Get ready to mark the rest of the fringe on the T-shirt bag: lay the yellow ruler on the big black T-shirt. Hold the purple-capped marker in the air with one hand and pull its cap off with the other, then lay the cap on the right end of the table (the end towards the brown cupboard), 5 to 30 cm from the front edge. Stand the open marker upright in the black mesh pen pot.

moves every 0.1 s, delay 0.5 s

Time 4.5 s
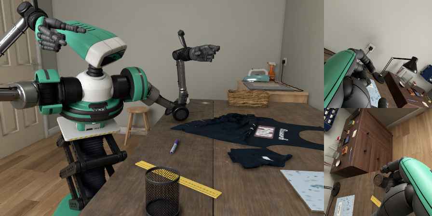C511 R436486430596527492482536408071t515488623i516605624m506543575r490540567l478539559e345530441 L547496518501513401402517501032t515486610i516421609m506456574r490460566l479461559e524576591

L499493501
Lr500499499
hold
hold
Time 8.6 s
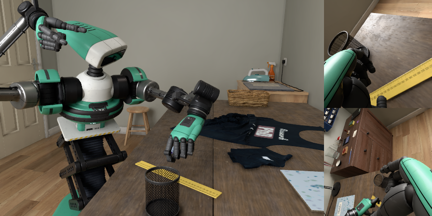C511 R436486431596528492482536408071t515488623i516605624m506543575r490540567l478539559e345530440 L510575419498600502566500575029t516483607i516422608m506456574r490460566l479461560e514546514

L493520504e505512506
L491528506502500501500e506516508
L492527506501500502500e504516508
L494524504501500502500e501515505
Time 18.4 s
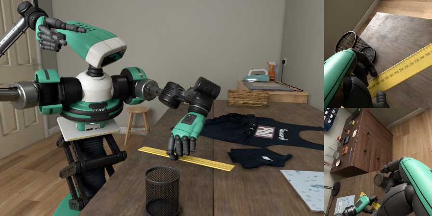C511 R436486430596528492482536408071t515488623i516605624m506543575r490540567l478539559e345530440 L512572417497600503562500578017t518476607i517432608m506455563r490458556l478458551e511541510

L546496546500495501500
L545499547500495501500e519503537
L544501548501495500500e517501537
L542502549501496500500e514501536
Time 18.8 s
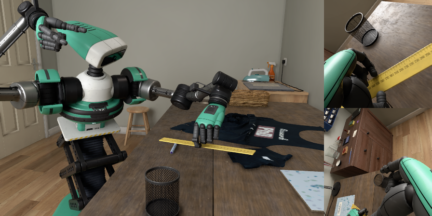C511 R436486431596528492482536408071t515488623i516605624m506543575r490540567l478539559e345530441 L534568435496600502556500583017t518476607i517432608m506455563r490458556l478458551e526545527

L541503550500496500500e511502535
L540505551500496500500
L539505552500496500500
L538507552501496501500
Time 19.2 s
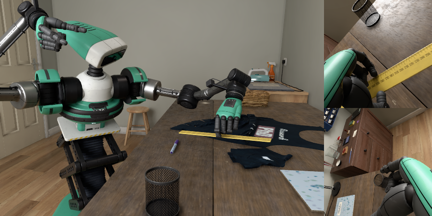C511 R436486431596528492482536408071t515488623i516605624m506543575r490540567l478539559e345530441 L550568452496600502551500586017t518476607i517432608m506455563r490458556l478458551e532547538

L538508552501496501500
L537508552500496500500
L537509553500496500500
L536509553500496500500
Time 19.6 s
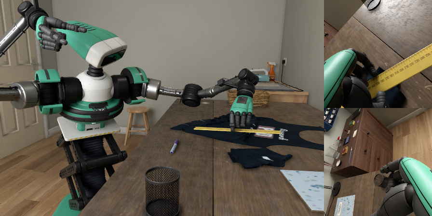C511 R436486431596527492482536408071t515488623i516605624m506543575r490540567l478539559e345530441 L568570472496600502545500589017t518476607i517432608m506455563r490458556l478458551e537547554

L533514549501497500500
L528518543501497500500
L519523528
L509526515501499499500
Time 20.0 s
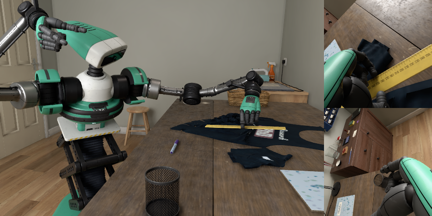C511 R436486431596528492482536408071t515488623i516605624m506543575r490540567l478539559e345530441 L585573497495600501539501592017t518476607i517432608m506455563r490458556l478458551e539547567

L503525504
L501521501
L500512499e499502502
hold
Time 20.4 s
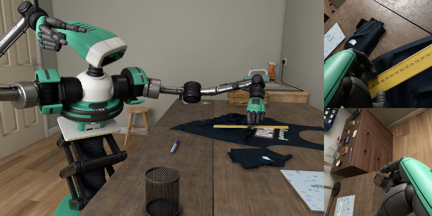C511 R436486431596528492482536408071t515488623i516605624m506543575r490540567l478539559e345530441 L596579513495600501535501594017t518476607i517432608m506455563r490458556l478458551e539546570

Lt499490496i502512495r500499499
hold
hold
Lt499491497i502511496
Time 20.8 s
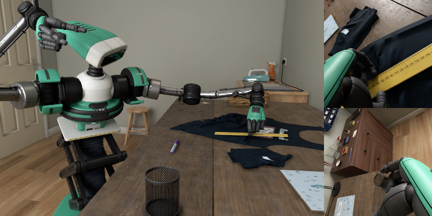C511 R436486431596528492482536408071t515488623i516605624m506543575r490540567l478539559e345530441 L598590515495600502535500594017t518476607i517432608m506455563r490458556l478458551e538549571

Lt500496498i501505498
Lt501500500i500499500
Lt501501500
Lt500502500i500498500
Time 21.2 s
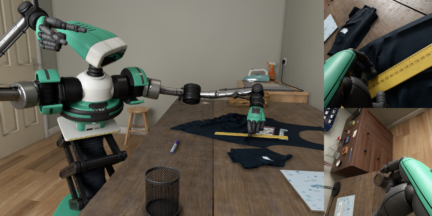C511 R436486431596528492482536408071t515488623i516605624m506543575r490540567l478539559e345530441 L598589515495600502535500594017t517476607i517432608m506455563r490457556l478458551e539549572

Lt499503500i499497500m500500501r500500501
Lt499505500i499494500m500501505r500501502l500501501
Lm500500506r500502506l501502505
Lt500502499m500500506r500501504l501503505
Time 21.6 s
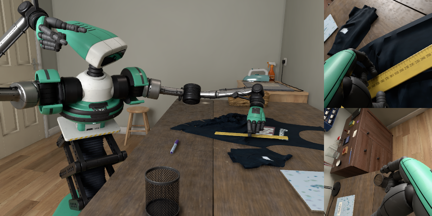C511 R436486431596528492482536408071t515488623i516605624m506543575r490540567l478539559e345530441 L598589515495600502535500594018t517476607i517431608m506455563r490457556l478458551e539549572

Lm500500506r500501506l501502506
Lm500501505r500501505
L499491501l500499503
L499479501m500500502r500500502l500500502
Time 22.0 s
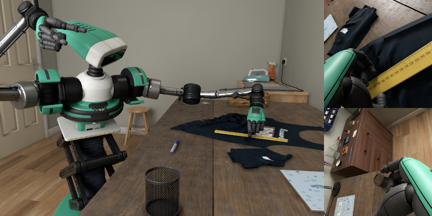C511 R436486431596528492482536408071t515488623i516605624m506543575r490540567l478539559e345530441 L598589515495600502535500594025t516481607i516426608m506456567r490458558l478459552e539549572

L494465503501502498500r500500501
L486456507502505496500
L476451513504509493500
L466451516505513490500
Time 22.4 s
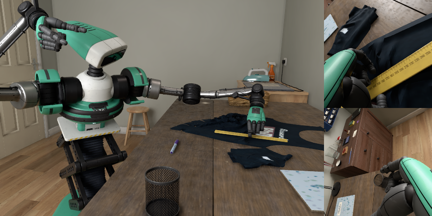C511 R436486431596528492482536408071t515488623i516605624m506543575r490540567l478539559e345530441 L598588515495600502535500594026t517481606i516425608m506457573r490460565l479461558e539549572

L456455514503517487500
L448461509498520486500
L443472500494523488500
L442484492490525491500
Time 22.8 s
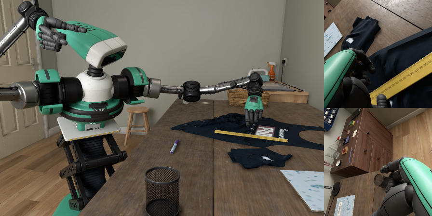C511 R436486431596528492482536408071t515488623i516605624m506543575r490540567l478539559e345530441 L593572517502600505541495591026t517481606i516425608m506456574r490460566l478461559e538545578

L444496484488526494500
L447503479486526496500
L449510475485526498500
L451514473485527500500
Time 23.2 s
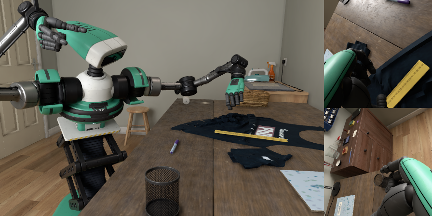C511 R436486431596527492482536408071t515488623i516605624m506543575r490540567l478539559e345530441 L574556521523597501562485577026t517481606i516425608m506456574r490460566l478461559e534539596

L453517471486527501500
L455519469486527501500
L455521467486527501500
L456522467487528501500
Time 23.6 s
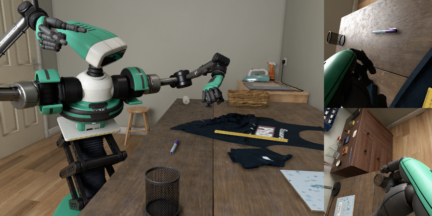C511 R436486431596528492482536408071t515488623i516605624m506543575r490540567l478539559e345530441 L554556514527594478582489556026t517481606i516425608m506456574r490460566l478461559e529532605

L458523468488527501500e513526471
L462521470489524502500
L469516476491519501500
L478512484494514501500
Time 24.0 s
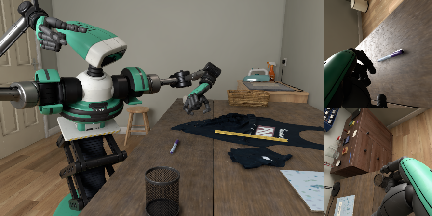C511 R436486431596528492482536408071t515488623i516605624m506543575r490540567l478539559e345530440 L532564500511586450598498518026t517481606i516425608m506456574r490460566l478461559e531535604

L488506491497508501500
hold
L499501500
L500500501
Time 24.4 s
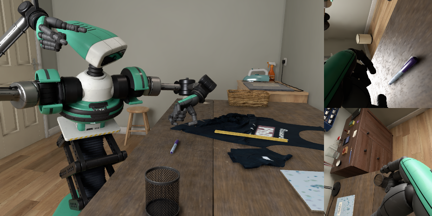C511 R436486431596528492482536408071t515488623i516605624m506543575r490540567l478539559e345530441 L515572487490577437599500484026t517481606i516425608m506456574r490460566l478461559e535545592

Li500502499
L499507499t500496500i501505499
L497518499501499499500i501505500
L495526498502499499500
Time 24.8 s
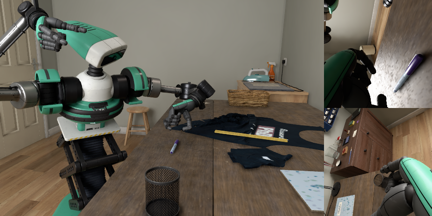C511 R436486431596528492482536408071t515488623i516605624m506543575r490540567l478539559e345530441 L512573485485575436597500477026t517481606i516425608m506456574r490460566l478461559e536548588

L495529499503499499500t500498500
L495526499
L497521500t500503500
L498516500t500500499i500503499m500500499
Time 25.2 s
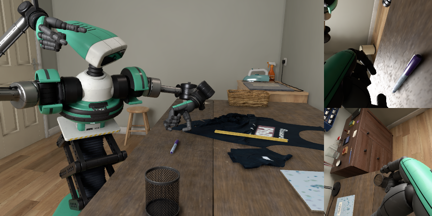C511 R436486431596528492482536408071t515488623i516605624m506543575r490540567l478539559e345530441 L511577485485576436597500477021t517479606i517429607m506456574r490460566l478461559e536549589

L499514500t501500500i499500500m499500500
L500509500t500497500i500502499m500500499
Li500498501m500500501
hold
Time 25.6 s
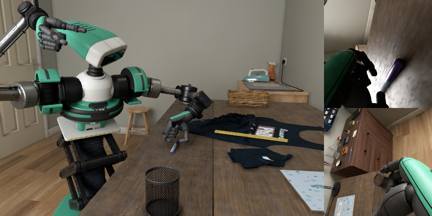C511 R436486431596528492482536408071t515488623i516605624m506543575r490540567l478539559e345530441 L510587484486578438598500478019t517477606i517430608m506456574r490460566l478461559e535552588

hold
Li500499502
L500502500t501496500i500503501
Li500504501
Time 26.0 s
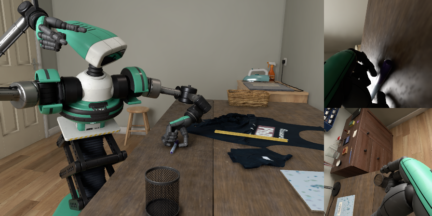C511 R436486431596527492482536408071t515488623i516605624m506543575r490540567l478539559e345530441 L509590484486577438598500478017t517476606i517432606m506456574r490460566l478461559e535553588

Lt501496500
Lt500497500i500504501
L502502500i500504501
Li500504501
Lt500498500i500505500
Lt500498500
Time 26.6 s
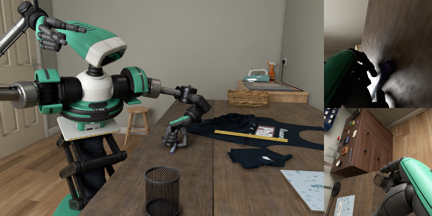C511 R436486431596527492482536408071t515488623i516605624m506543575r490540567l478539559e345530441 L509590484486577438598500478013t517473606i517433607m506456575r490460566l478461559e535553588

Lt500497500i500505500
Li500505500
Lt500497500
Li500504500
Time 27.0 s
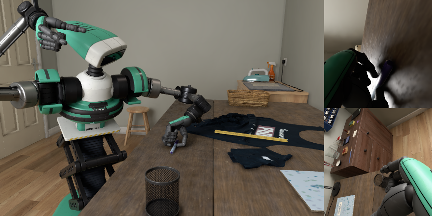C511 R436486431596527492482536408071t515488623i516605624m506543575r490540567l478539559e345530441 L509590484486577438598500478009t517470606i518435608m506456575r490460566l478461559e535553588

L501502500t500498500i500504501
L501497500t500498500i500504501e501496499
L501491500t501502500i500500501e502494499
L501480499t501495497i501505497m500500498r500500499l501500499
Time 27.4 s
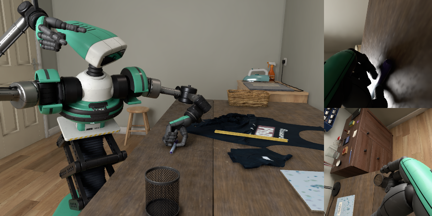C511 R436486431596527492482536408071t515488623i516605624m506543575r490540567l478539559e345530441 L509590484486577438598500478005t517467606i518439607m506456575r490460566l478461559e535553588

L500472500t501489494i502510493m500500497r500500497l501500497
L499469500t501493496i502506496m500500497
L499474501t501492496i502507496m500500497r500500497
L500484500m500500497r500500497l501499497
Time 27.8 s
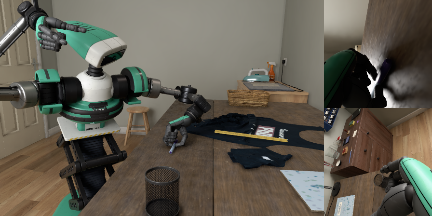C511 R436486431596528492482536408071t515488623i516605624m506543575r490540567l478539559e345530441 L509589484486578438598500478001t517465607i518442609m506456575r490460566l478461559e535551588

Lt501493497m500500497
L500499500m500500497r500500497
Li500508496m500500497r500499497l500500498
hold
